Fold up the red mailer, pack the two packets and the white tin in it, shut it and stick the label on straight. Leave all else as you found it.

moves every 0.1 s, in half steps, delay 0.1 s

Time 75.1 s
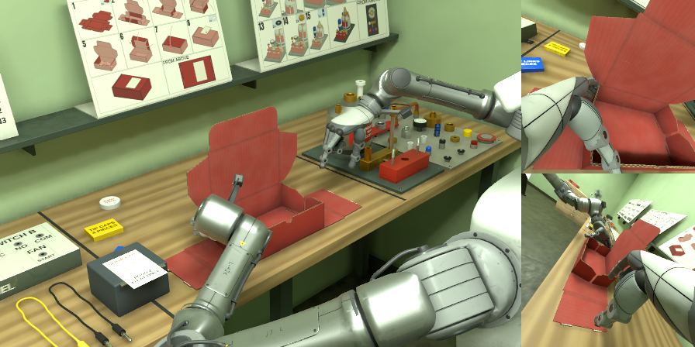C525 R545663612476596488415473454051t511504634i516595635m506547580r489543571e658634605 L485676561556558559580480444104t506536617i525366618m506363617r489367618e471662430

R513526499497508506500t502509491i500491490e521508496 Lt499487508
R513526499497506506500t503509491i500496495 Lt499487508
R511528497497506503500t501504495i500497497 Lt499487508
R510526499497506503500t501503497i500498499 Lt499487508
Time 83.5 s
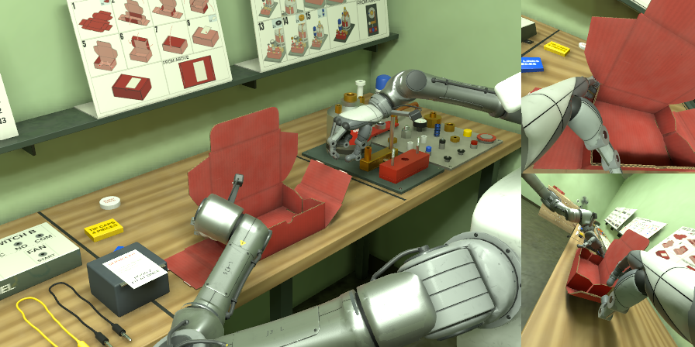C525 R546654608466593483417462459013t516530623i518570623m507547573r489544566e665630604 L485676561556558559580480444104t506536617i525366618m506363617r489368619e471662430

R500484514499484499500m500500505r500500503 Lt499494504i499500500m501501501
Lt499494504
Rm500500501
Lt500494504m500502501
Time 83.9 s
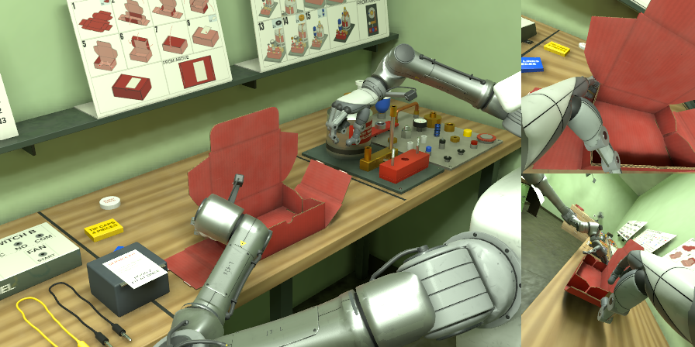C525 R547649613469592478424462447017t516527622i517574623m507547580r489544571e656630605 L485676561556558559580480444104t506537616i525365618m506362617r489368619e471662430

Lt500494504
Rt500500501i500501502 Lt499493504
Rt499496505i500507507m499501506r500499503 Lt499492505i500502501
Rt496484511i500520512m498509531r500496520 Lt499491506
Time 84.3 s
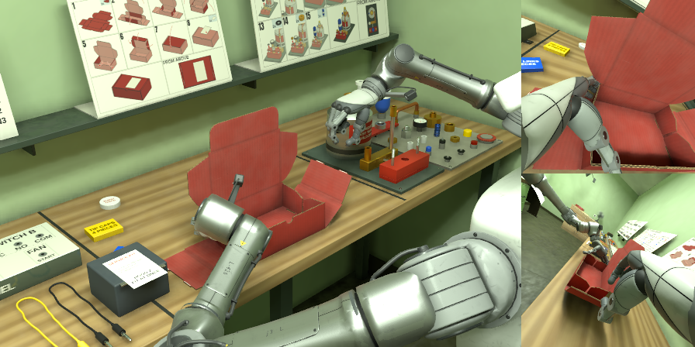C525 R547649613469593478424462447017t516527622i517574624m507547580r489544571e656630605 L485676561556558559580480444104t506537616i525365618m506362617r489368619e471662430

Rt494471511i503530510m499538550r498520549 Lt499491506i499503502m500503501
Rt495470505i505525504m500555542r497557554 Lt499490507i499503502
Ri506512500m502547520r498570533 Lt499489507i499504502
Rt499491498i505506498m502526503r502540509 Lt499488508m500503502
